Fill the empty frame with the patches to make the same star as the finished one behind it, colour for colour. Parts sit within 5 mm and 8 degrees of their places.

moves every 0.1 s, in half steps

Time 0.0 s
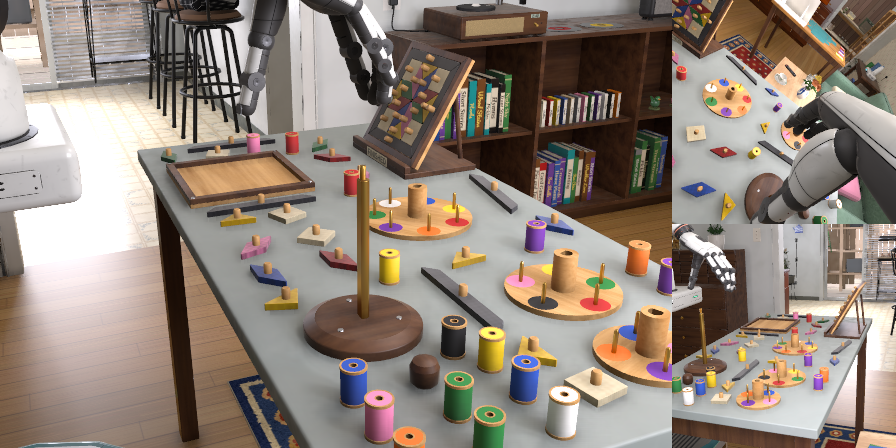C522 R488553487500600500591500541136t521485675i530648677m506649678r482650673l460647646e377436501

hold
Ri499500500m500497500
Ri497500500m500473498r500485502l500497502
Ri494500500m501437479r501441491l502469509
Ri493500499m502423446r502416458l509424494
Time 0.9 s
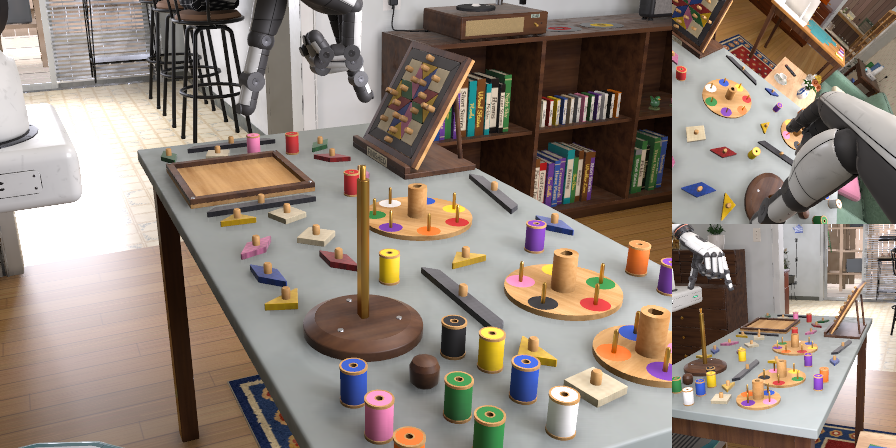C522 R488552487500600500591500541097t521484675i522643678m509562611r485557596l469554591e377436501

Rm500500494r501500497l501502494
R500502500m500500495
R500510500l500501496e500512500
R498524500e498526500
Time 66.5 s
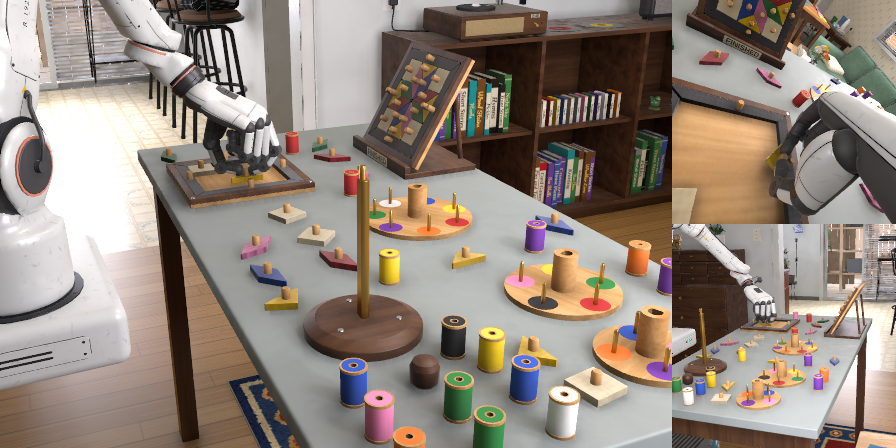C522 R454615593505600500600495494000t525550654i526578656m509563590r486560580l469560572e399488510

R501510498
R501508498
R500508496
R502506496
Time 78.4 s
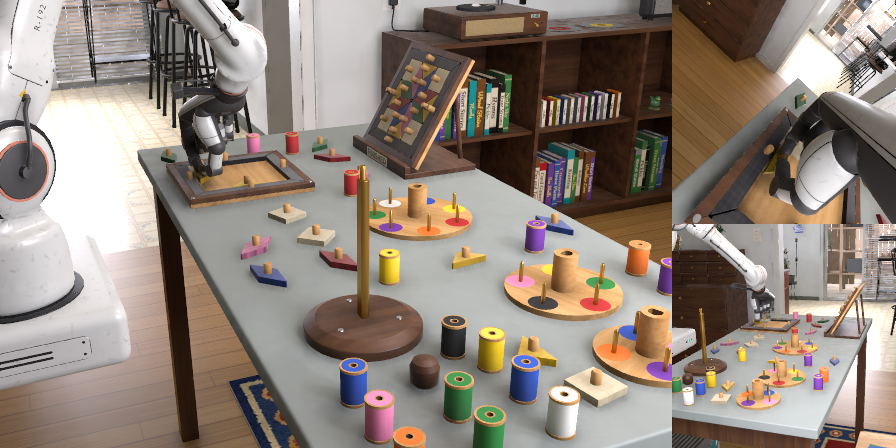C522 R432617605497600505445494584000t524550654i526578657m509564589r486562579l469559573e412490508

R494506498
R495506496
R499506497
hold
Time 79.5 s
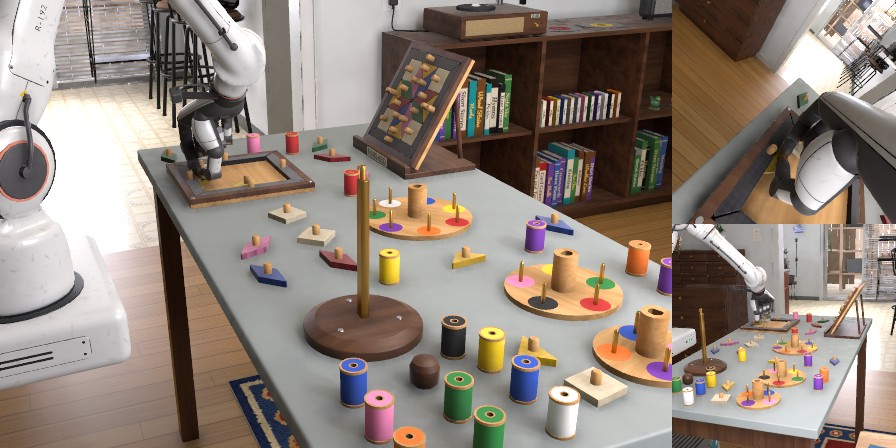C522 R432618605497600505445494584001t524549655i526579657m509564589r486562579l469559573e412491509

Rt500498500i500502500
R501496498t500498500i499503500
R501492498t500494501i499508500m500499502r500499502l500499502
R500482500t500492500i498511500m500499508r500500505l500500504
R501470498t500495500i499508500m500499508r500499506l501497507
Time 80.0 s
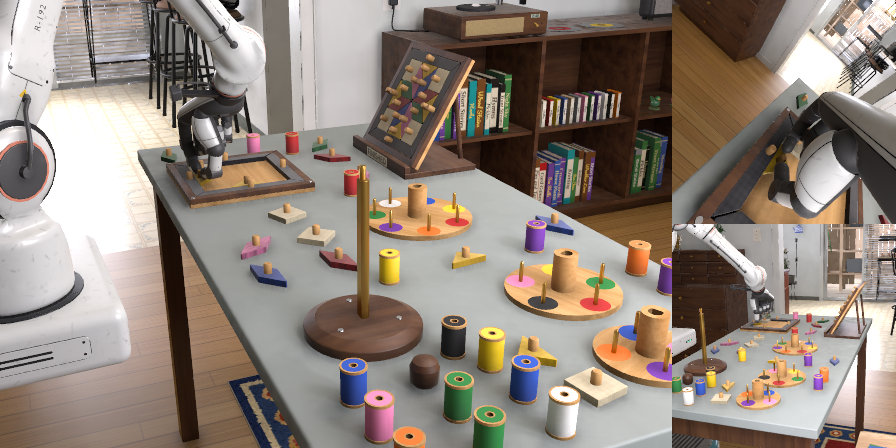C522 R432617605497600505445494584010t524544655i525587657m509563592r486561581l469559574e412490508

R505468493499502497500m500500509r500495507l500499504
R511474485m499500508r500497508l501497506
R525486469500506500500m499499507l501498504
R544494455499510502500m500500503r500501504l501498504
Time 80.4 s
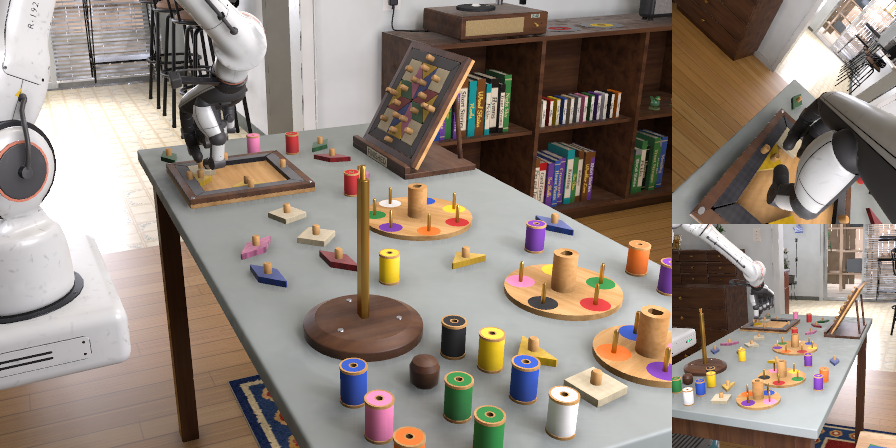C522 R434612603498600505447495584014t524542655i524591657m509562602r486557590l469556581e410488504

R559498440499512502500m500500502r500500503l501500503
R567498430500514500500
R571498427500516500500m500500502
R571500425498516499500
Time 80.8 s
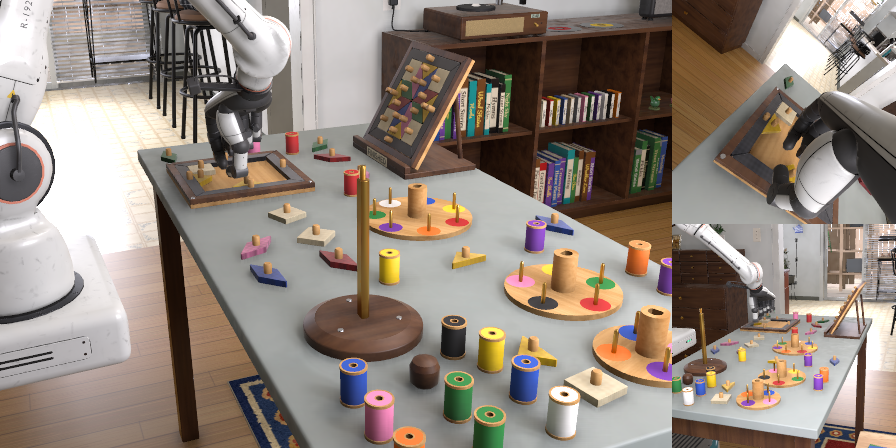C522 R449611588498600506457494590013t524542655i524591657m509562605r486557594l470556585e412486497

R571500425498514499500
R571500425498514499500
R573498426496516498500
R568498428496514498500
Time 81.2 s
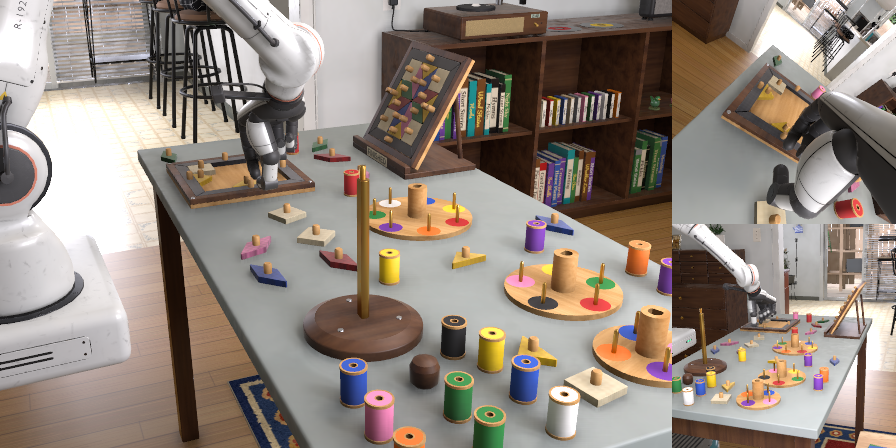C522 R465611572498600506468494594013t524542655i524591657m509562605r486557594l470556585e414486491

R559502440498512499500
R548506451498510499500
R530512469496506498500
R516514483496504498500
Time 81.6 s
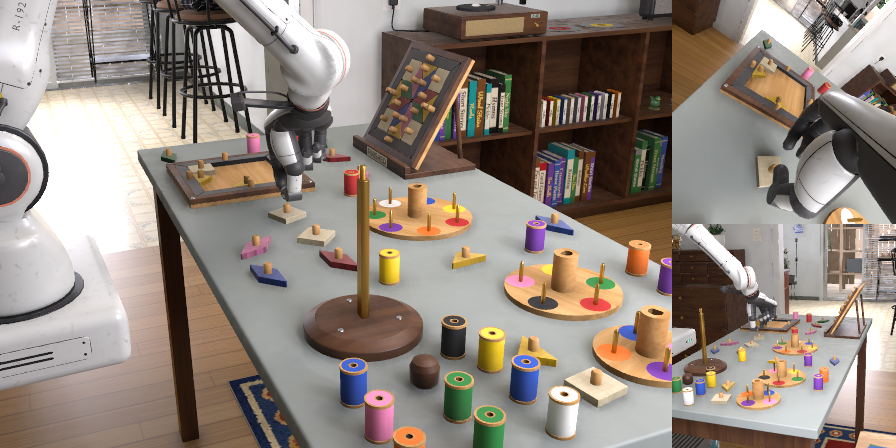C522 R475613561499600506475494597013t524542655i524591657m509562605r486557594l470556585e417486489

R505510493
hold
hold
R498498499501500498500
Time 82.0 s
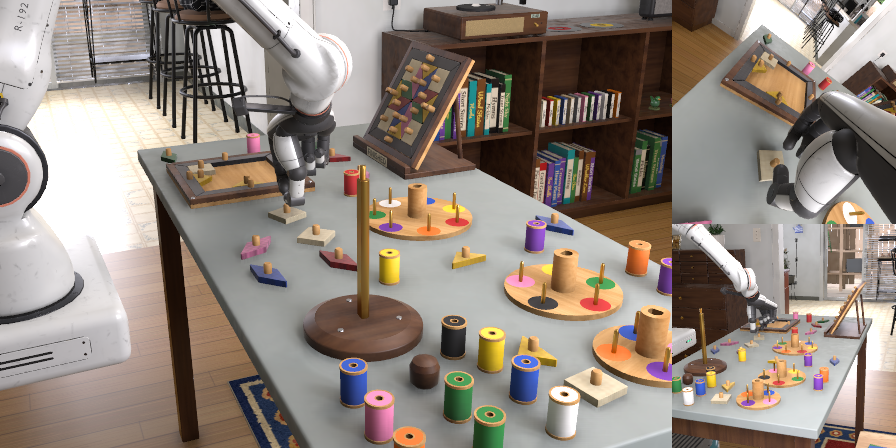C522 R476614560499600504476495597013t524542655i524591657m509562605r486557594l470556585e418487489

hold
R499504497t501505500i501494500
R499514497
R498522499
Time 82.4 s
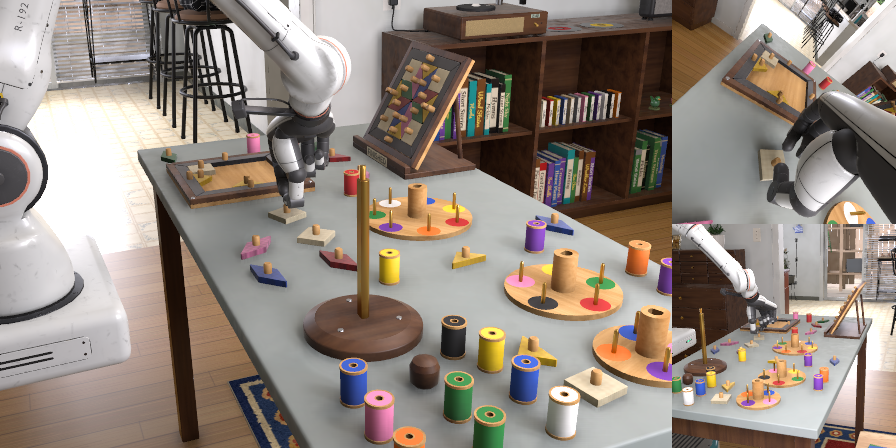C522 R476616560500600505476495597008t525545655i525587657m509562605r486557594l470556585e419487489

R498522499t500503500i501494500
R498518499i500494500
R499512497i500494500
R501504498t500503500i501494500
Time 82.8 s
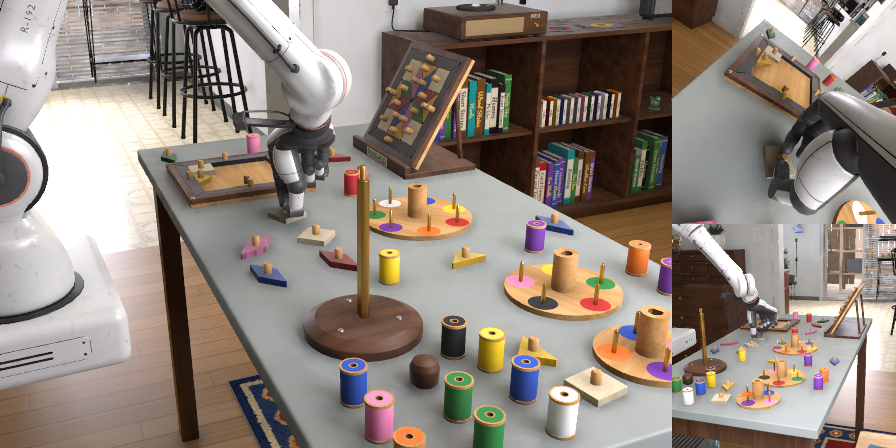C522 R476620560499600505476495597002t525548655i526581657m509562605r486557594l470556585e421488491

Rt500504500i501494500
Rt500500499i500499499
R498500499t500502498i500498497m500500499r500500499l500500499
Rt500504497i500496496m500500496r500500496l500500497
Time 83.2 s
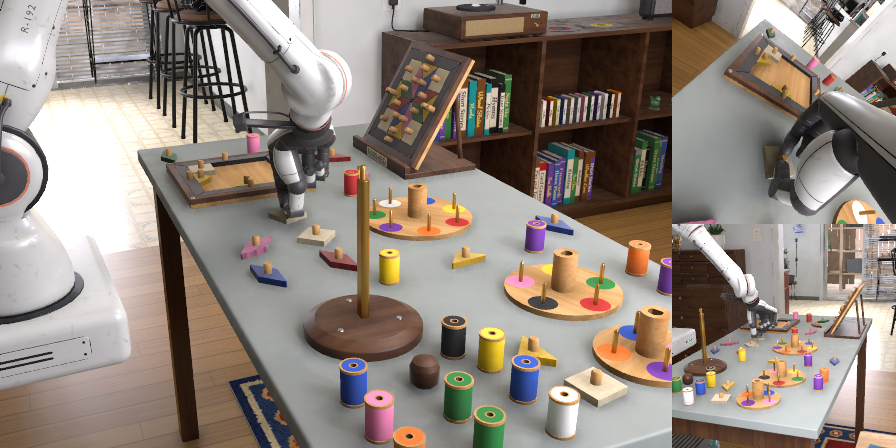C522 R476620560500600505476495597001t525548655i526579657m509562605r486557594l470556585e421488491

Rt501506498i501494497m500499495l501500496
Rm500500495r500500496l501501496
Rt501506498m500500495r500500496l501501496
R499498497m500500495r500500496
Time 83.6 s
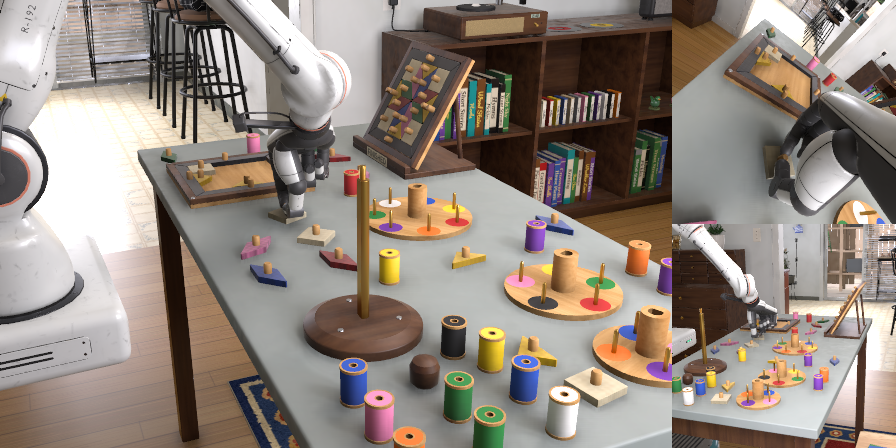C522 R476620561500600505476495597000t525549654i526578656m509562599r486557589l470556580e421488491

Rm500500496r499501496l500501497
Rm500500496r499501496l500501497
Rm500500496r499501496l500501497
hold
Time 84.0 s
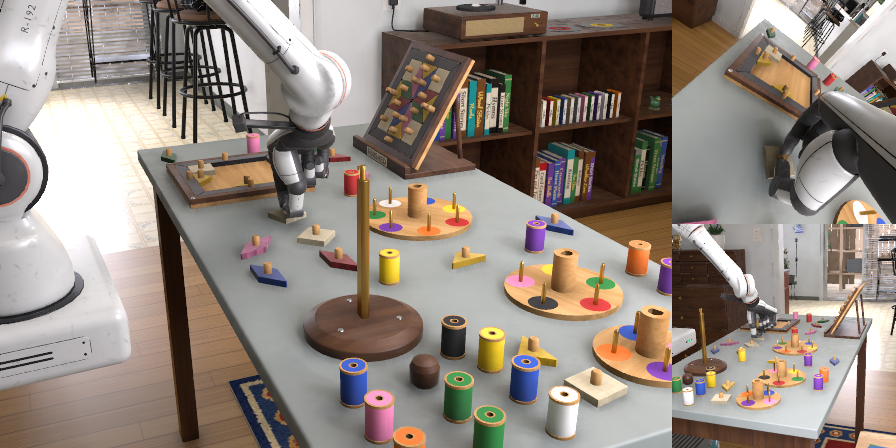C522 R476620560500600505476495597000t525550654i526578656m509562594r486558584l469558576e421488491

Rm500501496r500501497l500501497
R499494497
R498480499
R492462503500502500500m500502499r500502498l500501499
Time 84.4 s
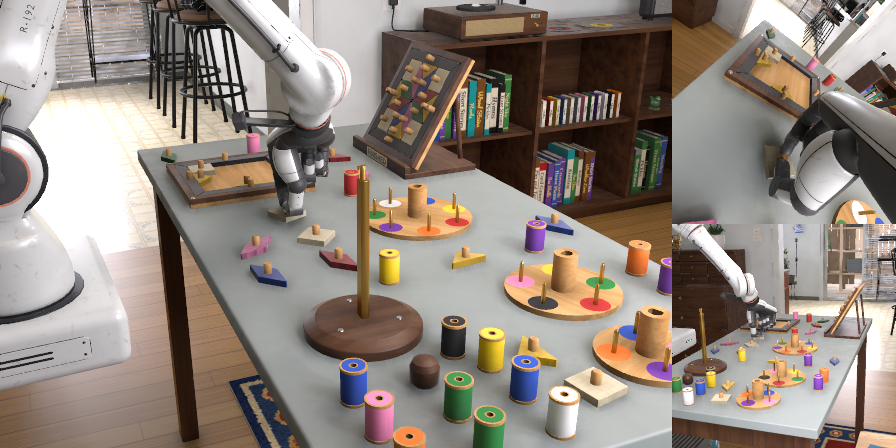C522 R476618560500600505476495597000t525550654i526578656m509563590r486559581l469559573e420488490

R477448519500506500500
R458446535500512500500
R441462549500520500500
R430480560500524500500
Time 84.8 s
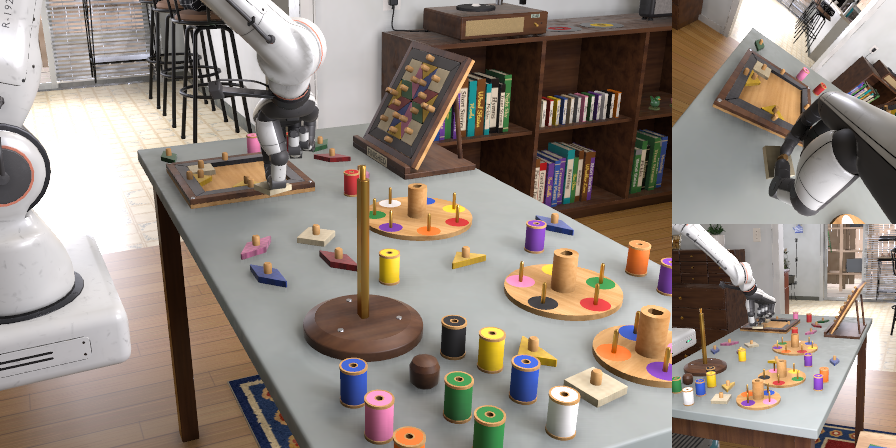C522 R468609568500600505485495599000t525550654i526578656m509564589r486560580l469560572e409484487

R426494565502524501500
R425498567502524501500
R423498566503526499500
R425500562503524499500
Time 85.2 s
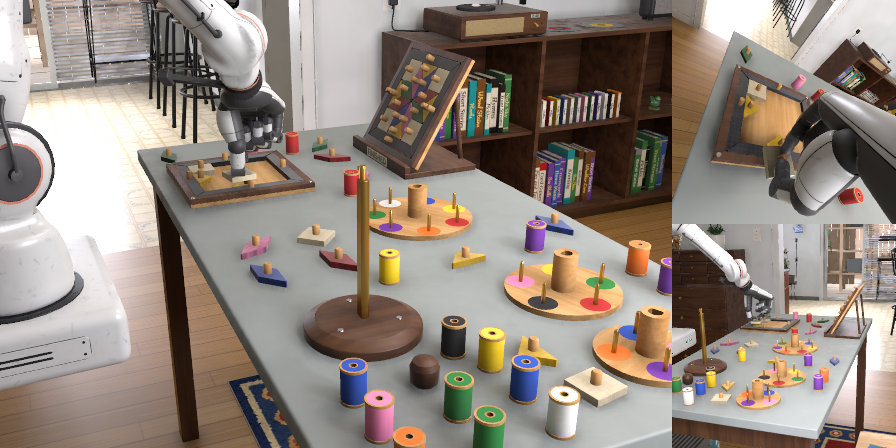C522 R452608582501600504504496600000t525550654i526578656m509564589r486560580l469560572e400482485

R438508552503520499500
R453516541502516501500
R471518523502510501500
R485518509
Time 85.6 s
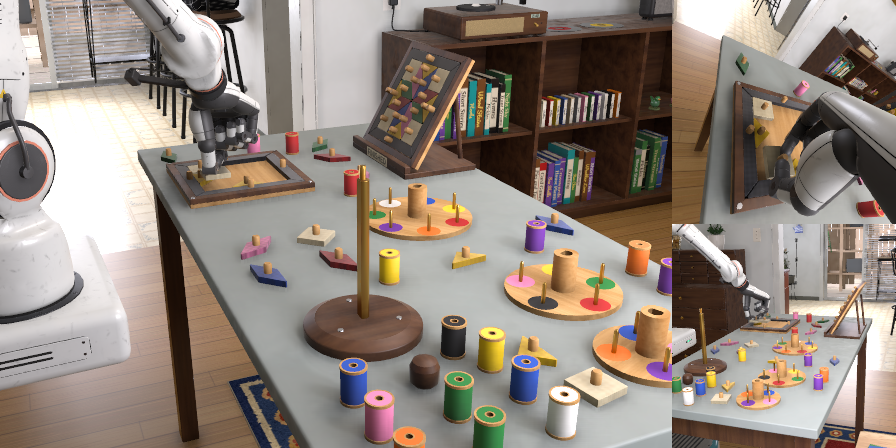C522 R441611591501600504516496599000t525550654i526578656m509564589r486560580l469560572e398482487

R497510503
R500502500
hold
hold
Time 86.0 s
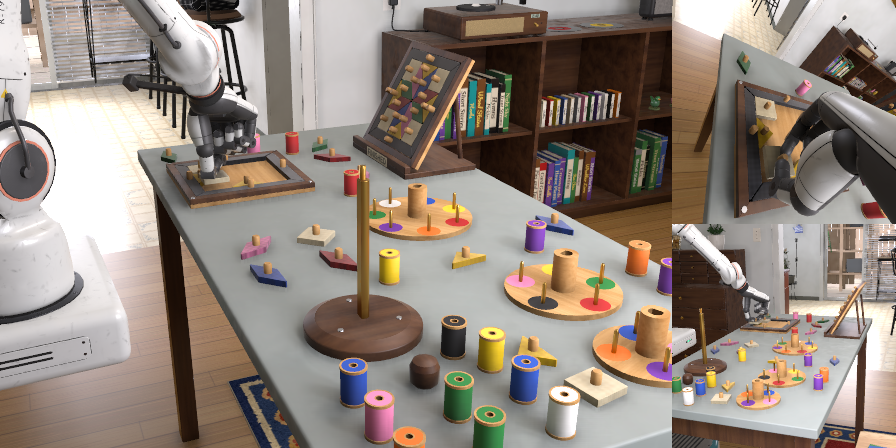C522 R441613592501600505516495599000t525550654i526578656m509564589r486560580l469560572e399482488

hold
R501502498
R503506499500502500500
R501510498
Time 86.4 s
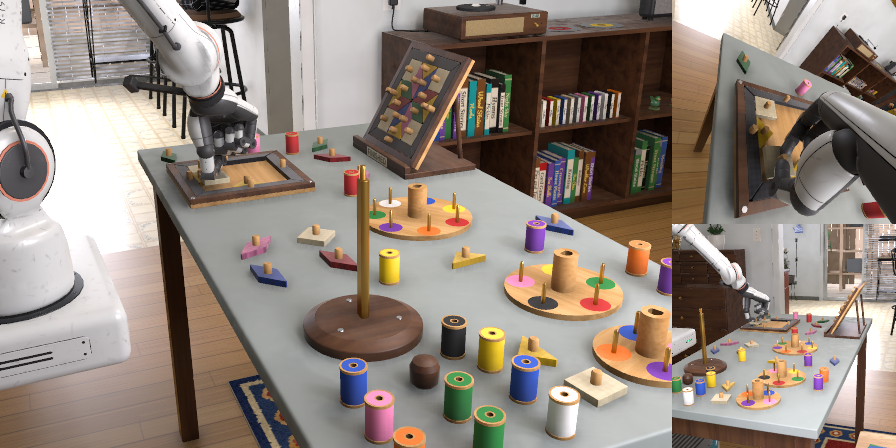C522 R441614592501600505516495599000t525550654i526578656m509564589r486560580l469560572e399483489

R501510498
R501510498
R501508498
R499508497
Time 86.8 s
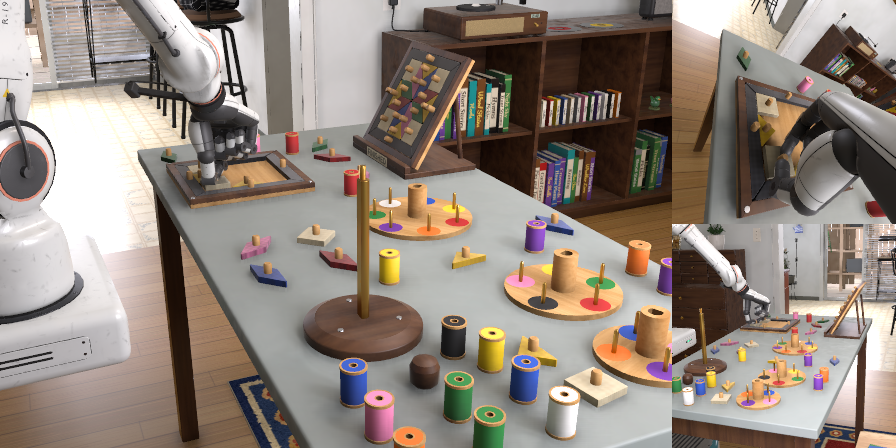C522 R441616592501600504517495598000t525550654i526578656m509564589r486560580l469560572e400483491

R500508496
R500506496
R499506497
hold
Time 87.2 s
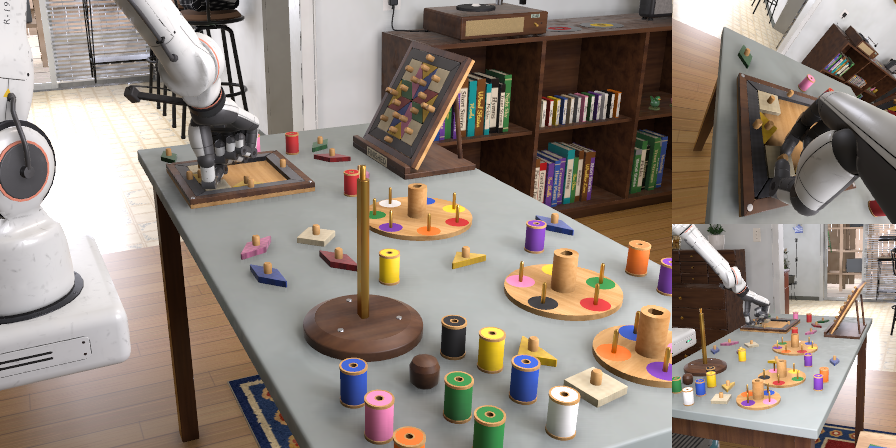C522 R441618592501600505517495598000t525550654i526578656m509564589r486560580l469560572e401483492

R501500498
hold
hold
Rt501504498i501496498
R499496497t500501500i500499500
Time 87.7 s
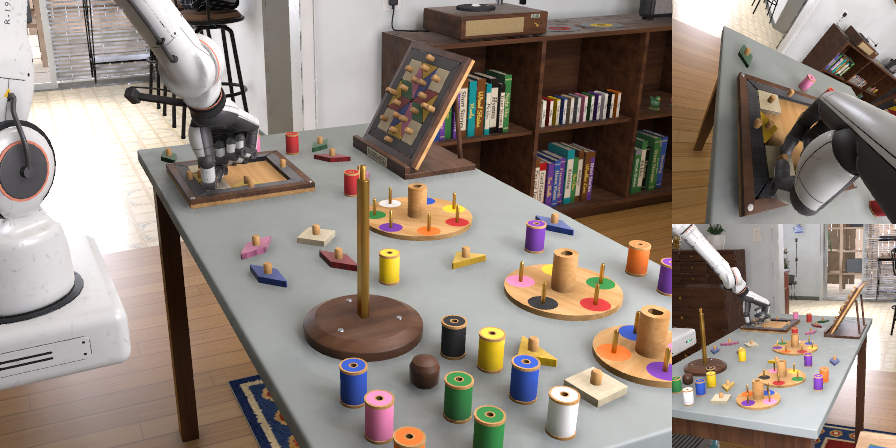C522 R441618592501600505517495598000t525549654i526578656m509564589r486560580l469560572e401483492

Rt500499500i500501500
Rt500499500i500501500
R501498498t500498500i500502500
R501494498t500498500i500502500
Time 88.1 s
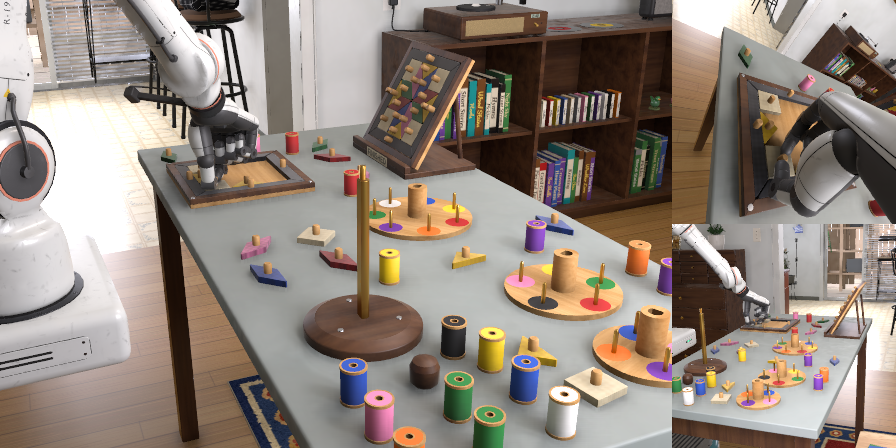C522 R441618592501600505517495598003t525548654i526580657m509564589r486560580l469560572e401483491

R502478496t500494500i499507499m500499502r500499502l500499502
R505462493502502501500t500493500i499510499m500499508r500496504l500500504
R519456486502506501500t500496500r500498509l500498505
R536460476500510500500m499500509r500499506l501497508
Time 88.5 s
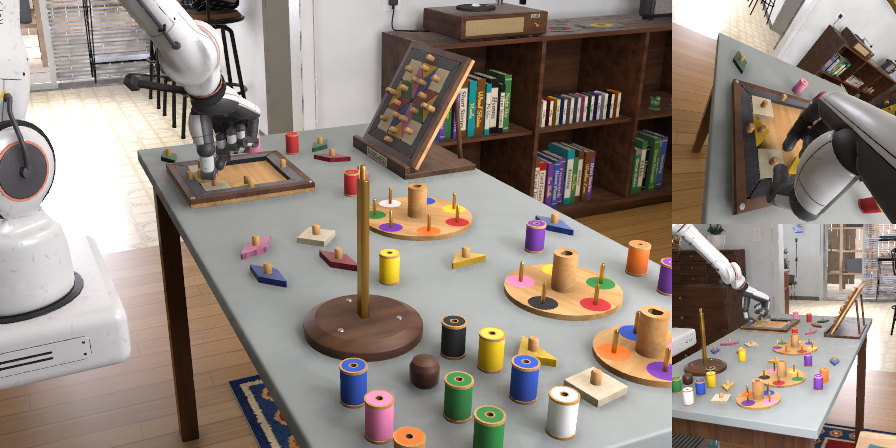C522 R443611590501600506519494598013t525541654i525589656m509563596r486557584l468559576e398482487

R556474463500516500500m499499508r500500504l501498505
R572490450500520500500m500499507r500500503l501500504
R583500439498524499500m500500503l501500502
R587500434498528499500m500500502r500500503l501500502
